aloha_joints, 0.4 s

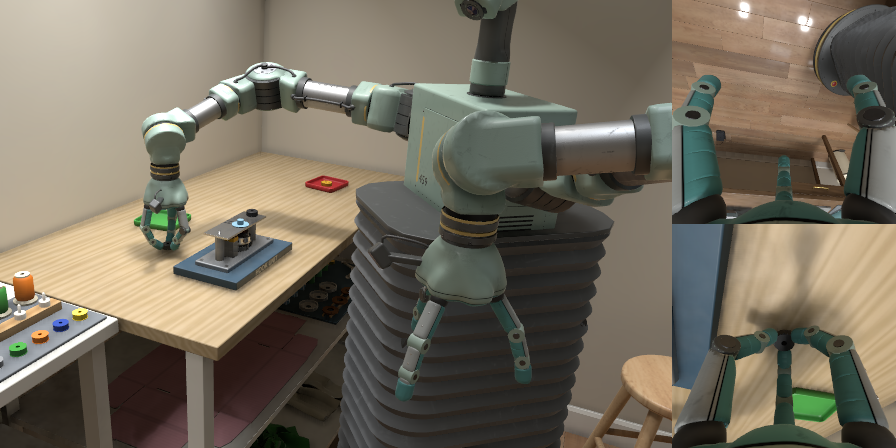R joints 97 44 -115 80 -106 84 -125, 561 -328 25, 0 -1 -100, 70 -71 0, 18, tips 0 -17 146, 15 9 146, -14 9 146. L joints 15 112 -14 132 -100 93 -84, 280 428 175, 0 0 -100, 0 -100 0, 142, tips 0 82 147, 71 -41 147, -71 -41 147. Torso joints 303. Base. Camera 599 954 555, -29 -89 -35, -96 29 6
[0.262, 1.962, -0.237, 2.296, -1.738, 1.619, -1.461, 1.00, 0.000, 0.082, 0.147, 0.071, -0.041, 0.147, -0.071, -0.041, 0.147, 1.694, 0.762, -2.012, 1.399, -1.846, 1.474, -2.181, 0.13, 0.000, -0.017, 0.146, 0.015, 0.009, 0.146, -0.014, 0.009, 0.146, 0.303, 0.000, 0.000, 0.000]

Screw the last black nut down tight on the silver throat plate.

[0.263, 1.962, -0.238, 2.296, -1.738, 1.619, -1.461, 1.00, 0.000, 0.082, 0.147, 0.071, -0.041, 0.147, -0.071, -0.041, 0.147, 1.879, 0.777, -2.025, 1.588, -1.834, 1.601, -2.351, 0.03, 0.000, -0.005, 0.141, 0.001, 0.001, 0.138, 0.000, 0.000, 0.138, 0.303, 0.000, 0.000, 0.000]
